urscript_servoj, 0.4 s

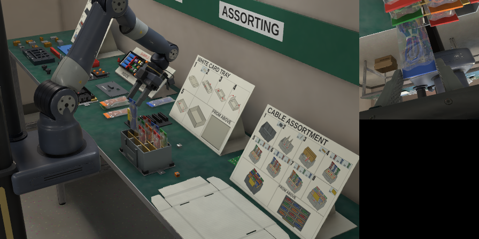R joints -14 45 82 6 95 8, 383 104 223, -67 -5 -74, 7 -100 0, 55. Torso joints 581. Base. Camera -358 -1503 1000, 45 78 -44, 86 -51 0
servoj([-0.2360, 0.7851, 1.4331, 0.1123, 1.6568, 0.1360])
rq_move(126)
set_torso([0.581])
set_base([0.000, 0.000, 0.0000])

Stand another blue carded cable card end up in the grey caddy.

servoj([-0.2437, 0.8707, 1.4388, 0.1073, 1.5656, 0.1407])
rq_move(133)
